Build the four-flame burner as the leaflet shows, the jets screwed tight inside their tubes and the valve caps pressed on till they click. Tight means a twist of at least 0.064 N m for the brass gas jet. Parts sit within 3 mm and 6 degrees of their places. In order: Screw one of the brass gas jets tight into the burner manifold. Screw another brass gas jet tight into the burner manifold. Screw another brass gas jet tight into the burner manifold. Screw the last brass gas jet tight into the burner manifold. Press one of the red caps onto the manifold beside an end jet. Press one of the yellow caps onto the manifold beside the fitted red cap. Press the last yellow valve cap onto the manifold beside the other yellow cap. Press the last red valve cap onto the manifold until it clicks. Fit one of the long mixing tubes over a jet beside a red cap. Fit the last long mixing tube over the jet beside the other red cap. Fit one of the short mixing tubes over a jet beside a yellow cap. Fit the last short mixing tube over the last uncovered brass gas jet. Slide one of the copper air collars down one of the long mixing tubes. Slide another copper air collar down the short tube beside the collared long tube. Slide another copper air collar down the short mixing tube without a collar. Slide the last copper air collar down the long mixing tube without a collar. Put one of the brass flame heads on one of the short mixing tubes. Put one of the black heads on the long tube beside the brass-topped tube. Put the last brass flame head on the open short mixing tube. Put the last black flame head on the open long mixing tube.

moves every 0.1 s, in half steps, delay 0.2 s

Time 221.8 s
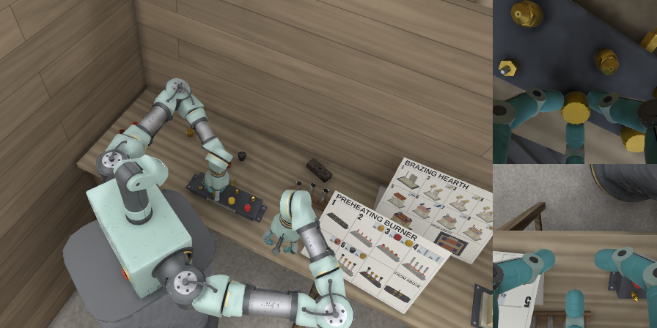C553 R556774381500600500442500581041t500471647i525514647m475514647e577733317 L503824454498600501582501558025t500521646i517490646m482490646e462744505

Lt500502500i502498501m498498501
L497498500
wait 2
Li501500500
hold
L499496499
L499484499
L499470499t500504500i503498500m496498500
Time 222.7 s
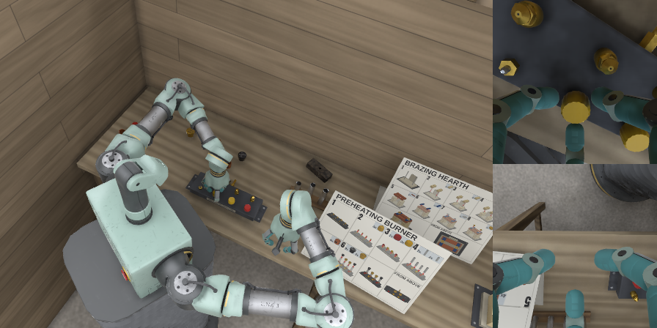C553 R556774381500600500442500581041t500471647i525514647m475514647e577733317 L504824454498600501582501558034t500525646i522488646m479488646e462744505

L497450500500500497500
L497440500
L496440499
L499452499499500499500
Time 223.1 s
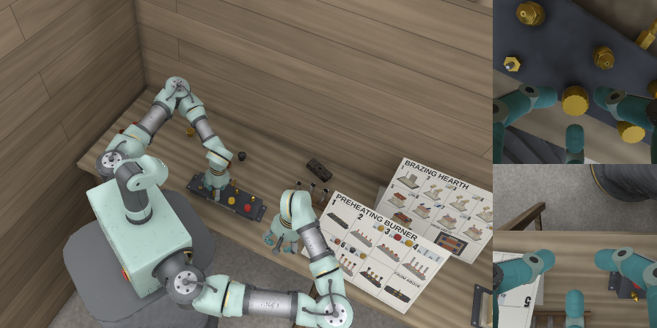C553 R556774381500600500442500581041t500471647i525514647m475514647e577733317 L504820454499600501582501558039t500528646i524486646m476486647e461741505

L497470500
hold
L497494500
hold
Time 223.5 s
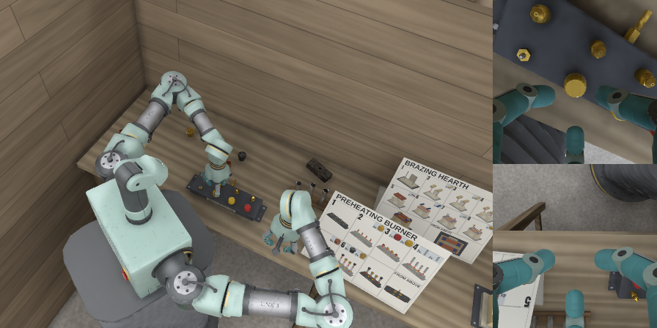C553 R556774381500600500442500581041t500471647i525514647m475514647e577733317 L504812454500600500582500558042t500529646i525486646m475486647e459736505

hold
B501499503
B504496513
B508493528
B512489544
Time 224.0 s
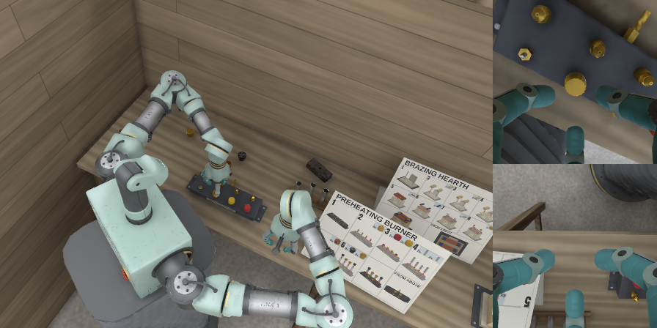C553 R556774381500600500442500581041t500471647i525514647m475514647e578733317 L504812454500600500582500558042t500529646i525486646m475486647e459736505

B516485557
B519482567
B521481574
B522481578
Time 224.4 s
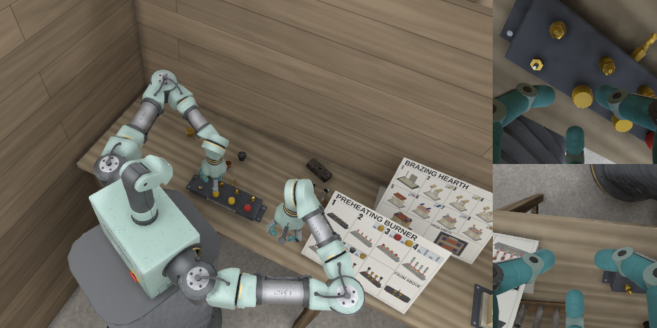C553 R560774393500600500433500574041t500471647i525514647m475514647e589733331 L500812459500600500575500566042t500529646i525486646m475486647e450736505

B522481578
B521481574
B519483568
B517485558
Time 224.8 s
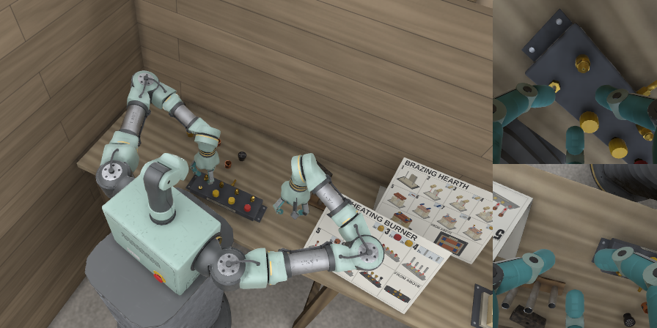C553 R565774415500600500419500559041t500471647i525514647m475514647e606733361 L492812467500600500559500581042t500529646i525486646m475486647e433736502

B513488546
B509492531
B504496516
hold
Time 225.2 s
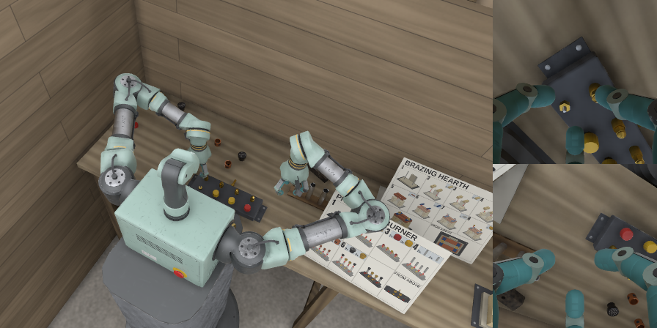C553 R566774433500600500410500544041t500471647i525514647m475514647e614733386 L485812472500600500545500589042t500529646i525486646m475486647e421736497

hold
hold
hold
hold
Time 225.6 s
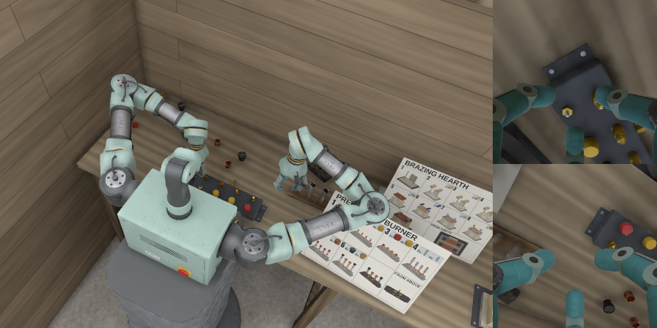C553 R565774436500600500409500542041t500471647i525514647m475514647e615733391 L483812473500600500542500591042t500529646i525486646m475486647e419736495

L492498517500494500500
L485498535500484500500
L470498564500472500500
L462500587500462500500
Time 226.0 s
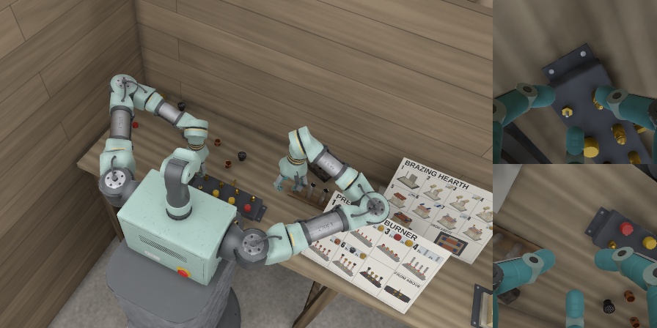C553 R565774436500600500409500542041t500471647i525514647m475514647e615733391 L483812473500600500542500591042t500529646i525486646m475486647e418736495

L453502607500456500500
L448502616500452500500
L444504620502450499500
L442504620502450499500
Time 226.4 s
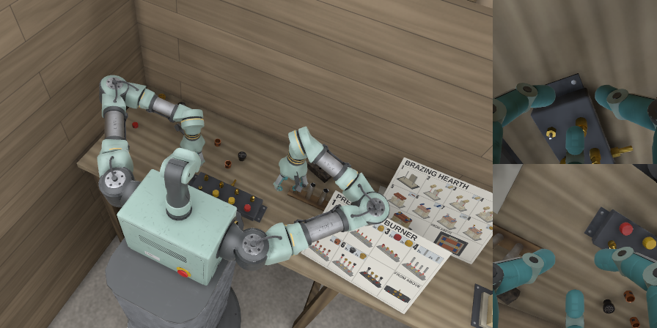C553 R565774436500600500409500542041t500471647i525514647m475514647e615733391 L478812487500600500524500597042t500529646i525486646m475486647e410737494

L439504617502448499500
L434504614500448500500
L429506611502448499500
L427508610502450501500
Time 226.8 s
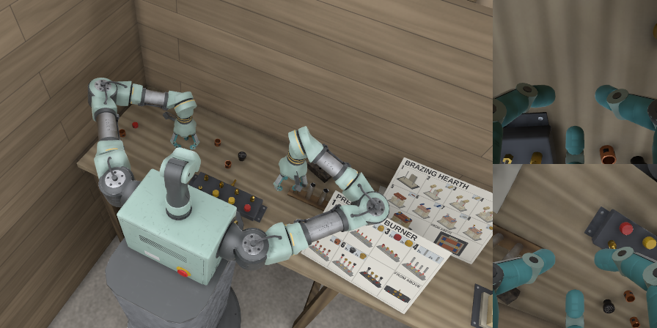C553 R565774436500600500409500542041t500471647i525514647m475514647e615733391 L470813504500600500498500600042t500529646i525486646m475486647e401738491

L421508605502450501500
L416510600501450502500
L408512592500450500500
L399516584502448499500
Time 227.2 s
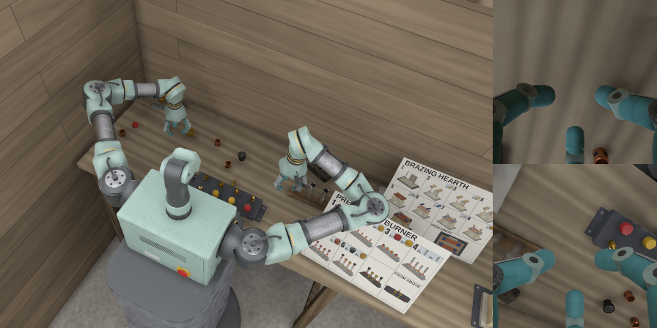C553 R565774436500600500409500542041t500471647i525514647m475514647e615733391 L456815526500600500465500594042t500529646i525486646m475486647e397740490

L391518572502448499500
L384520560502448501500
L379522544502450501500
L376522531502450501500
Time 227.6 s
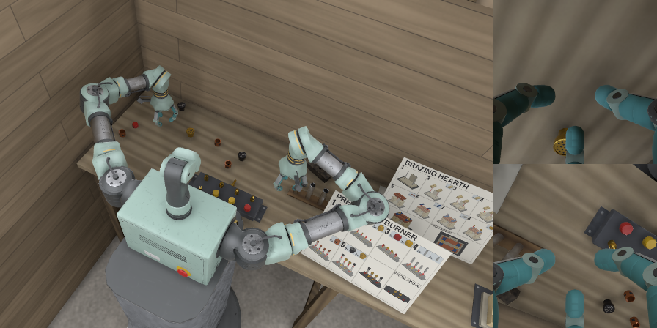C553 R565774436500600500409500542041t500471647i525514647m475514647e615733391 L440818541501600499439501579042t500529646i525486646m475486647e394743489

L380524515500452500500e466516483
L385522505500454500500e465512481
L406520497500464500500
L431514492501472502500
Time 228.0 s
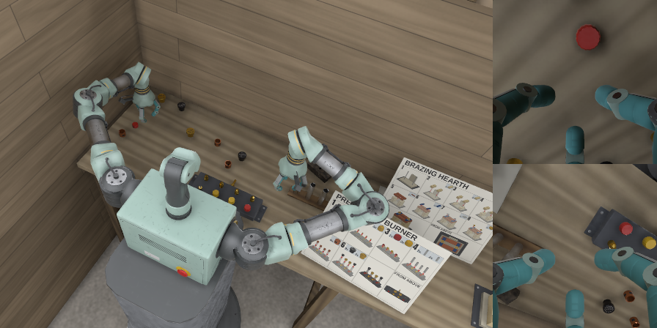C553 R565774436500600500409500542041t500471647i525514647m475514647e615733391 L420822548500600500419500558042t500529646i525486646m475486647e388746486

L460506492
hold
hold
hold
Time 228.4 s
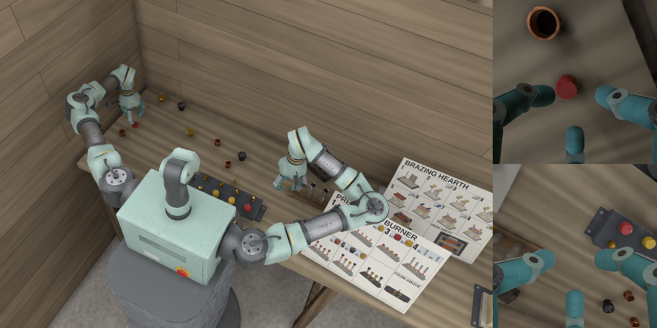C553 R564774436500600500409500542041t500471647i525514647m475514647e615733391 L407825548500600499410501544042t500529646i525486646m475486647e383748483

R501498496
hold
L503496497
hold
L505494496
hold
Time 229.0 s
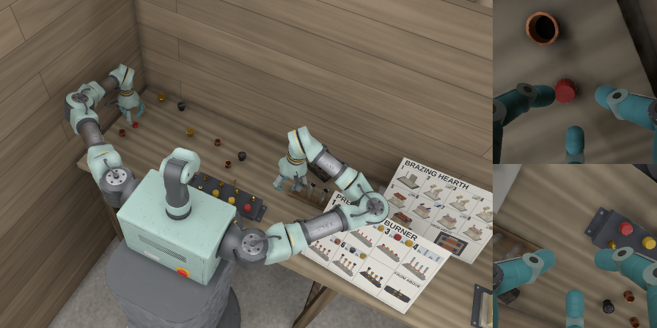C553 R565774436500600500409500542041t500471647i525514647m475514647e615733391 L406825547500600500409500542042t500529646i525486646m475486647e383748483

hold
L499496496
hold
L501498496t500497500i498501500m502501500
L506508492t500496499i495503498m505503498
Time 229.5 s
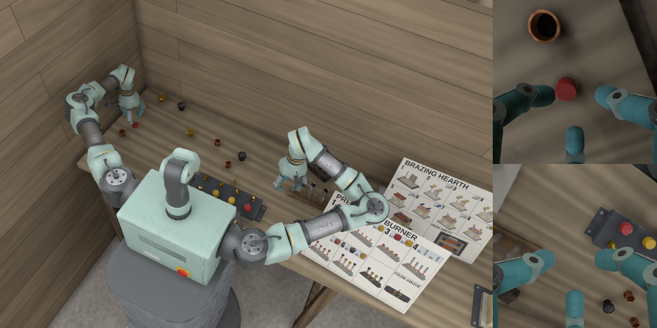C553 R565774436500600500409500542041t500471647i525514647m475514647e615733391 L406825547500600500409500542042t500529646i525486646m475486647e383748483

L511520489502500499500t500498500i499501500m502501500
L511534489t500496499i495503498m506503498
L509544489t500501501i501499501m499499501
L508544492t500501501
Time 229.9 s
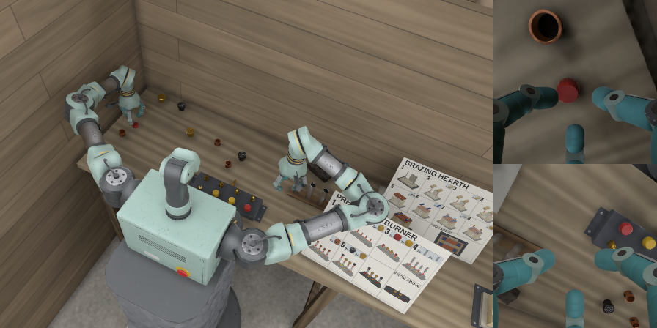C553 R565774436500600500409500542041t500471647i525514647m475514647e615733391 L407826547500600500409500542035t500526646i522487646m478487646e383748483

L505538495
L503522495
hold
hold
